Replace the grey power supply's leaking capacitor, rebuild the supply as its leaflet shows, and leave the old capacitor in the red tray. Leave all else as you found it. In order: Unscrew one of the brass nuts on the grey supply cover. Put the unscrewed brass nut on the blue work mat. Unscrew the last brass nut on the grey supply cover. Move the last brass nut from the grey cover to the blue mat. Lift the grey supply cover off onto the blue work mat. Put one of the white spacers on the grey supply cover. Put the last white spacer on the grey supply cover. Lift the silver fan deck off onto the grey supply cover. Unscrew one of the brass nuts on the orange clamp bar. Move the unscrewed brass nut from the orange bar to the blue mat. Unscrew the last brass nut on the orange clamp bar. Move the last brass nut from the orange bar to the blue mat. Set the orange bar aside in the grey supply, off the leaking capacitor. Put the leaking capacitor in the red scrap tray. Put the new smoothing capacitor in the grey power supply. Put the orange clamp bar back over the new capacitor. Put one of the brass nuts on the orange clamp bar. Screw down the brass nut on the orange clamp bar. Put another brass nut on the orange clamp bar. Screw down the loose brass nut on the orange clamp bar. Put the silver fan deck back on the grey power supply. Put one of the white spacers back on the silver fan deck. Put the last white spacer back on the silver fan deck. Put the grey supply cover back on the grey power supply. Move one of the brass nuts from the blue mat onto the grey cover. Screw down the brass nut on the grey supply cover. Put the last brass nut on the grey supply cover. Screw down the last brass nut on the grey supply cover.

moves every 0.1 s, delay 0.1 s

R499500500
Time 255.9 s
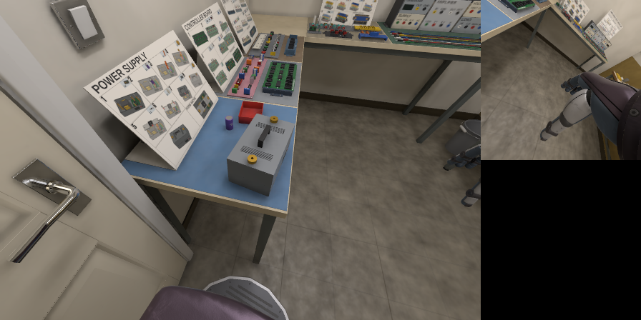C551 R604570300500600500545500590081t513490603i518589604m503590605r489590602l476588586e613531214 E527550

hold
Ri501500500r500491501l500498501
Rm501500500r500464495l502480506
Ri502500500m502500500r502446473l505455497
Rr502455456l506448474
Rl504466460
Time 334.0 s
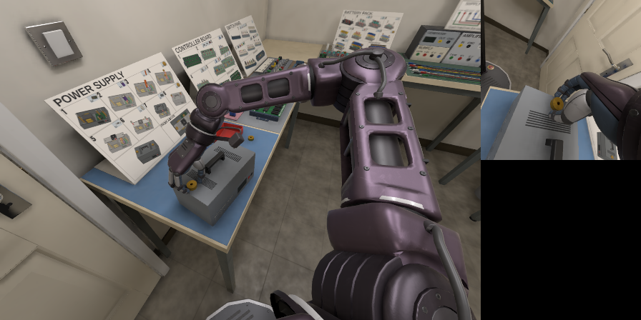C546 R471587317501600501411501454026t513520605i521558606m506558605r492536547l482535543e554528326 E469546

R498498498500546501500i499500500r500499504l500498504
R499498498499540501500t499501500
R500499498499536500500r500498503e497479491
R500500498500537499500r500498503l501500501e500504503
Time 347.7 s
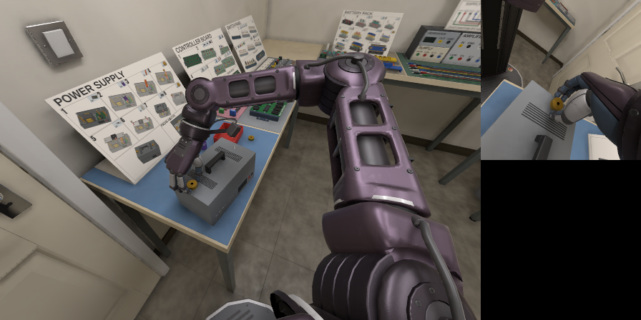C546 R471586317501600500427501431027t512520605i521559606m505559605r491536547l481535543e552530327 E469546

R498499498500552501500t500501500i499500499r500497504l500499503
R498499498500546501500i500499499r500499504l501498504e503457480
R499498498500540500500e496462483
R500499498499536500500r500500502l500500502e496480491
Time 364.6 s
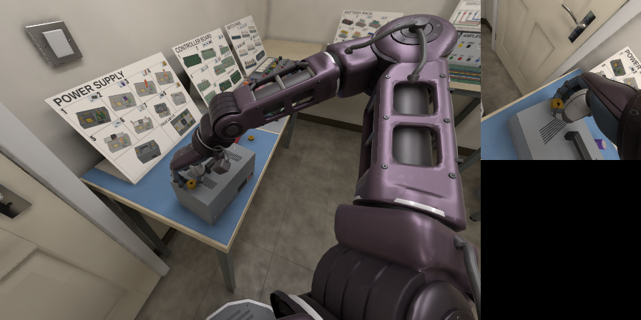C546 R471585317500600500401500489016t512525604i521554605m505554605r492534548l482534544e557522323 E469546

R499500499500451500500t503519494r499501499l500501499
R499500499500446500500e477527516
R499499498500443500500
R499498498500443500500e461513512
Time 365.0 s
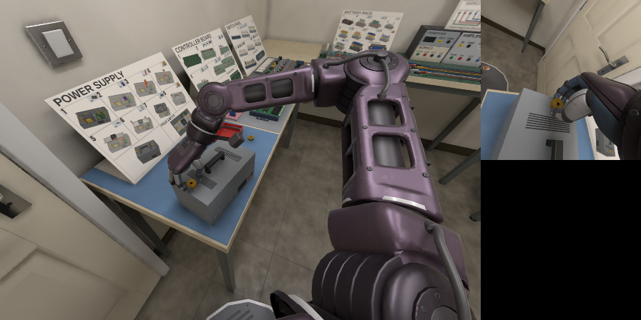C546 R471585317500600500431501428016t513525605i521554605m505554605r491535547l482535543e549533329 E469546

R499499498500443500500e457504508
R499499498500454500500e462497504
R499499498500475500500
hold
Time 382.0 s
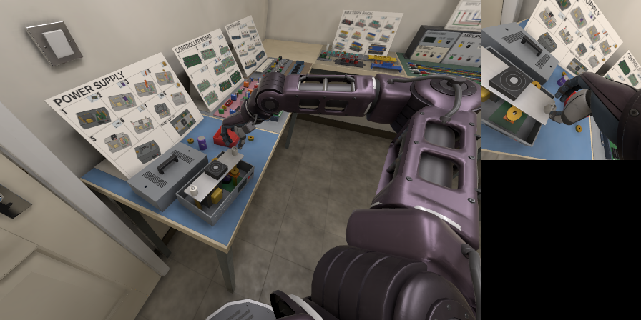C546 R495586354500600500418500558026t512520605i520558606m506558605r492534555l482532550e577537317 E469546

R500515498
R500513499
R499508499
R499503499
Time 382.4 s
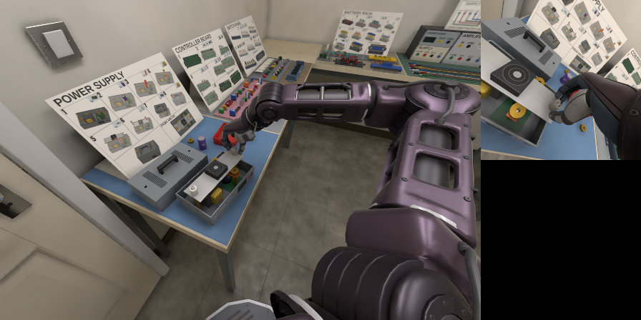C546 R495592353500600500418500558026t512520605i520558606m506558605r492534555l482532550e577539318 E469546

R499500499
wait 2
Rt500506500i500494500m500495500
hold
Rt500506500i500494500m500495500
Rt500506500i500494500m500494500
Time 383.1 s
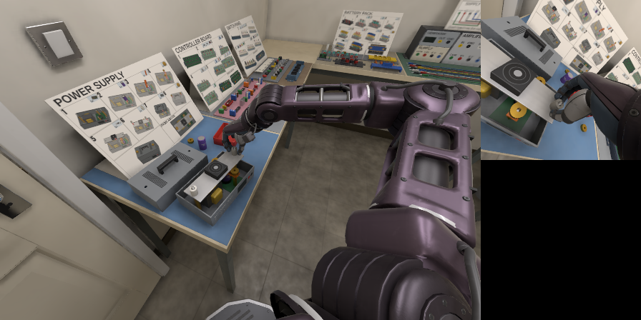C546 R495592353500600500418500558016t512525605i520553606m506554605r492534555l482532550e577539318 E469546

Rt500505500i500494500m500495500
Rt500502499i500497499m500499499
Rt501507497i499496498m499497498
Rt501513495i499495497m499495497r500500498l500500498
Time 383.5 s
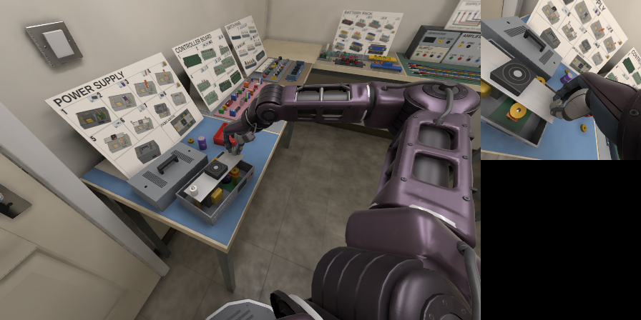C546 R495592353500600500418500558012t512526605i520550606m506552606r492534555l482532550e577539318 E469546

Rt502517494i499493497m499492497l501500498
R500498499t501511497i499495498m500495498r500500497
R500492499m500494498l501501498
R499484499r500500498
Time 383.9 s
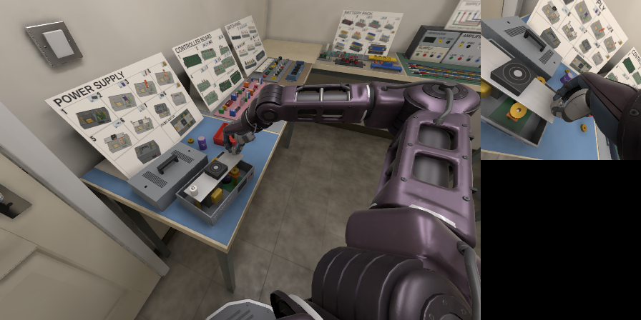C546 R495591353500600500418500558010t512528604i520550605m505552605r492534553l483533548e577538318 E469546

R499477499t501510497r500500498l500500498
R498474500e500491498
R494480501r500500498l500500498e495490501
R487489503500501500500e489489505
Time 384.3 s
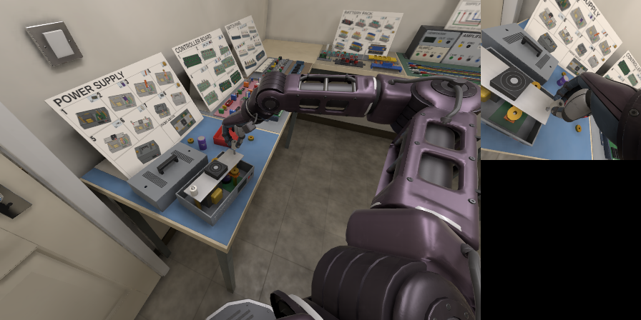C546 R495584353500600500418500558010t512528604i520550605m505552605r492534551l483533546e577536317 E469546

R474501507500503500500r500500498l500500498e477488512
R463508512500505500500
R454514514500506500500t501511496i499494498m500494497r499501498l500501499
R450515515500507500500t501512496m500493497
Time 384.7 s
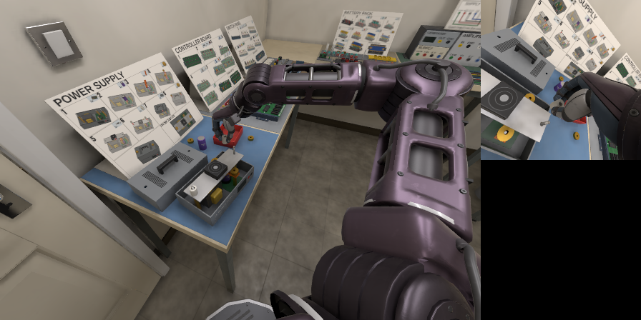C546 R484583357500600500421501561010t512528604i520550605m505552605r492534549l482533544e563531324 E469546

R448515516501507500500t501514496i499493498
R448515516501507501500t502514495r500501499l500501499
R449515516501507501500m499492497e445502511
R451515515501506501500r500501499
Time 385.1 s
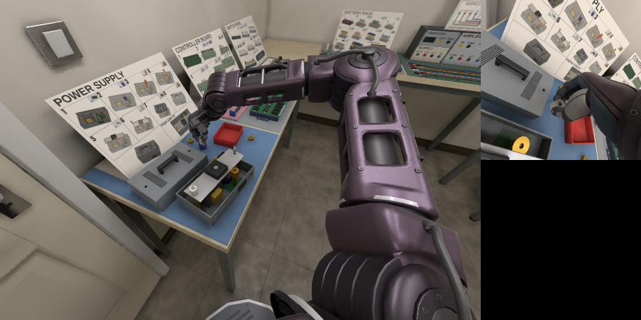C546 R464590363500600499427501568010t512528604i520549605m506552605r491535547l482535543e542531330 E469546

R458512512501505500500
R468511509500504500500
R481511506
R491513502501502501500
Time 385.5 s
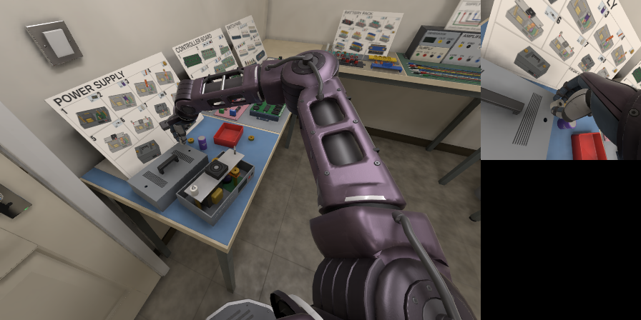C546 R449595368501600499432501573010t513528604i520550605m505551605r492536547l482535543e527534331 E469546

R497512500
R499509499
R499505499
hold
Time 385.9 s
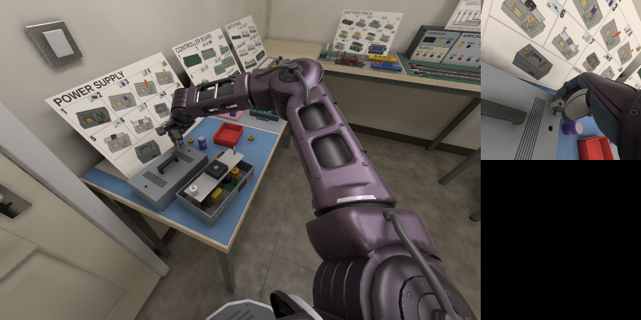C546 R447599369500600500433500574010t513528604i520550605m505551605r492536547l482535543e525536331 E469546

hold
hold
hold
Rt500514495i498493497
R501500498
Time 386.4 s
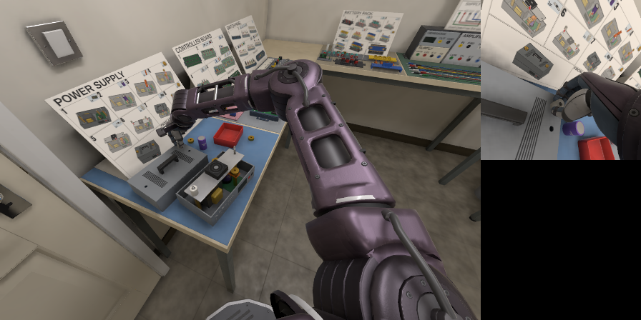C546 R447599369500600500433500574010t513528604i520550605m505551605r492536547l482535543e525536331 E469546

hold
hold
hold
Rt501510497i499495499m500494497
Rt500504499i500498499m500498499
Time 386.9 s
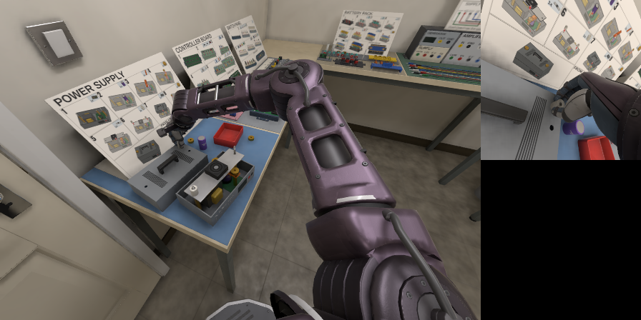C546 R448599369500600500433500574010t512528604i520549605m505551605r492536547l482535543e526536331 E469546

Rt500499500i500501500m500501500
R500498499t500497500i500503500m500503500
R500491499t500495500i500505500m500505500
R500484498t501494500i500507500m500507500r500500503l500500502
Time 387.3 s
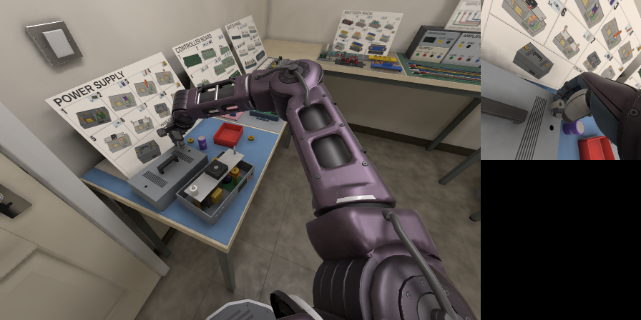C546 R448599369500600500433500574014t512526604i520551605m505554605r492536547l482535543e526536331 E469546

R502480493500502500500m500504500r500499503l500499503
R505482485500505500500r500498506l501498505e507482496
R511485472500509500500r500499504l500499503
R516488461500513499500m501500500r500500503l500500503
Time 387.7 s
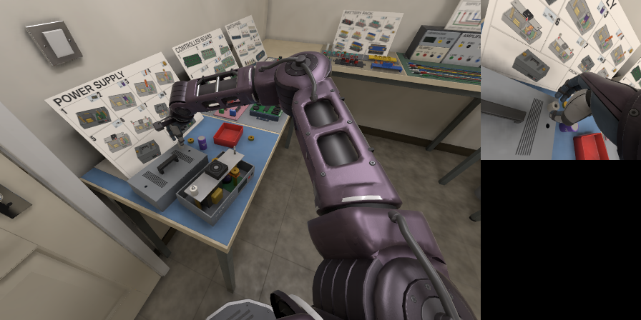C546 R449592365500600500436500577025t512520604i520558605m505559605r492534551l482533547e529529330 E469546

R520489453500517499500r500500502l500500502
R521489449500518500500
R521489448500519500500r500500502e507480492
R521489447499519500500l500500501e501477490
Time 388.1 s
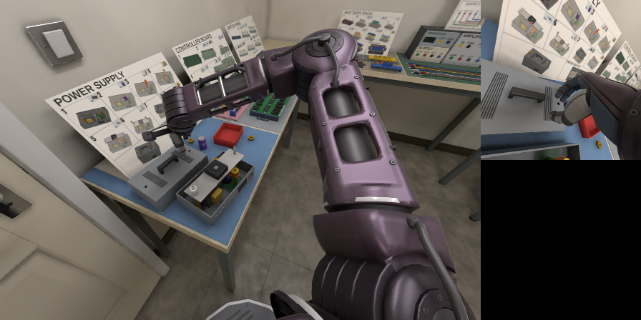C546 R457588347499600500454499589026t512520604i520558605m506559605r492534554l482533549e534522327 E469546

R521489447499519499500r500500501e493467485
R521490448499518499500e486459478
R520494453500516499500e481457474
R517499459500514499500e478463474
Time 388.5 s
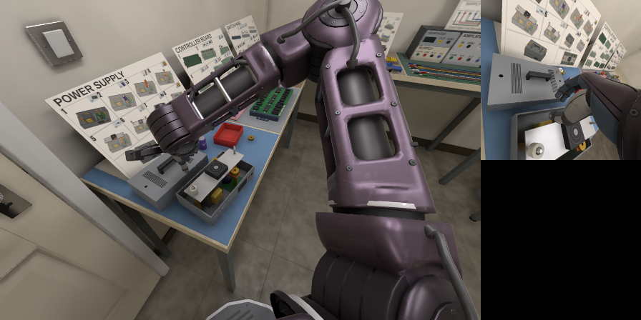C546 R466584328499600500478500598026t512520604i520558605m506559605r492534555l482533550e529508320 E469546

R512503470499511499500e480475480
R507506481499507499500e485486487
R503505490
R501502496
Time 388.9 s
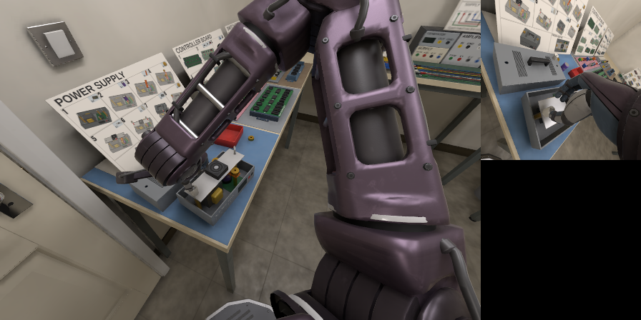C546 R471585318500600500491500600026t512520604i520558605m506559605r492534555l482533550e523501314 E469546

hold
hold
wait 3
R499500499500501500500
hold
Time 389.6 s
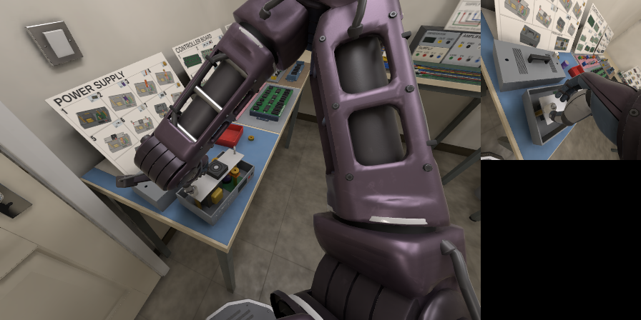C546 R471586317500600500491500600026t512520604i520558605m506559605r492534555l482533550e523501314 E469546

hold
R499506499
R500512498
R500516498
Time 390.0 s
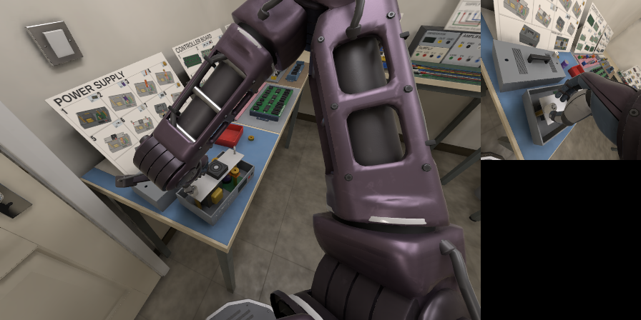C546 R471586317500600500492500600026t512520604i520558605m506559605r492534555l482533550e522501314 E469546

R500513498
R499508499
R499503499
hold
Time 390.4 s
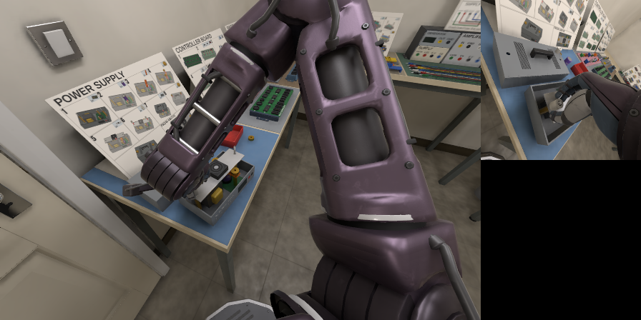C546 R471592317500600500492500600026t512520604i520558605m506559605r492534555l482533550e520505316 E469546

hold
Rt500504500i500496500m500495500
hold
Rt500504500i500496500m500495500
Rt500504500i500496500m500495500
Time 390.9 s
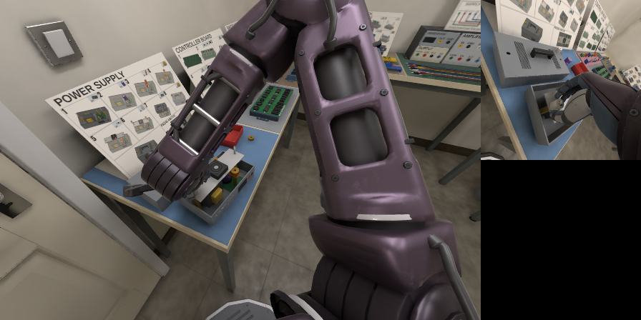C546 R471592317500600500492500600019t513523604i520555605m506554605r492534555l482533550e519505316 E469546

Ri500496500m500495500
Rt500503500i500496500m500495500
Rt500504500i500499500m500500499
Rt500504499i500498500m499497499
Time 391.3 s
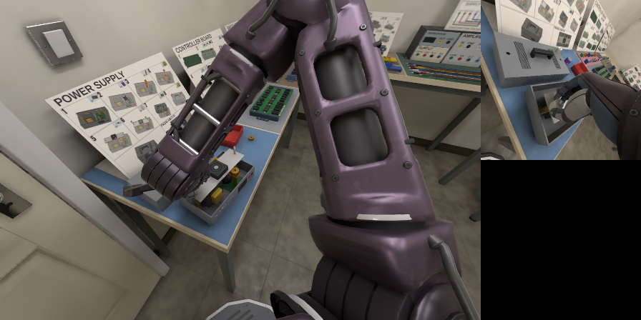C546 R471592317500600500492500600013t513525605i520551605m506551606r492534555l482533550e519505316 E469546

Rt501510497i499496498m499494497r500500498l501500498
R499498499t502514495i499493497m499491496
R500491499r500500498
R500482499t501513496i499492498m500492497r500500498l501500498
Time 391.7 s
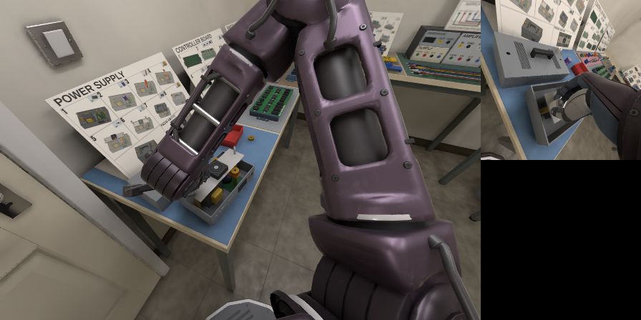C546 R471591317500600500492500600011t513527604i520551605m505551605r492534554l482533548e519505316 E469546

R499475499r500500498
R498474500r500500498l500500498e513485489
R492481504500499500500r500500498l500500498
R484491510
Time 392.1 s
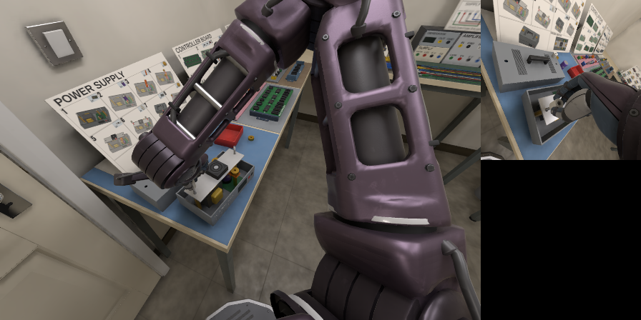C546 R470582317500600500492500600010t513527604i520551605m505549605r492534551l482533546e525499313 E469546

R471502520t500514495r500500498l500500498
R461509528500499500500
R455513532500498500500r500500498l500501498e468519508
R453513534501498500500e466521507
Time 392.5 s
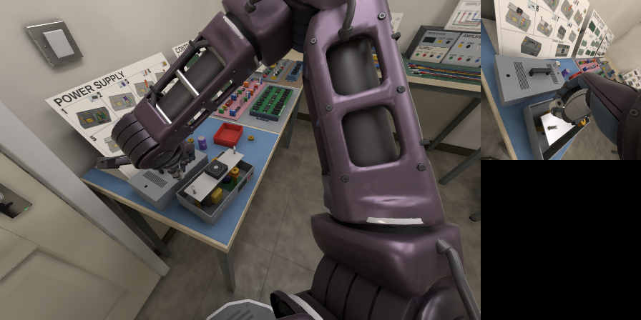C546 R459583326500600499490501600010t513527604i520551605m505550605r492534549l482533544e516504315 E469546

R452513534501498500500e467529510
R453514533501498500500r500501499l500501499e470536512
R459519530501498501500
R466523525501498501500e476536508
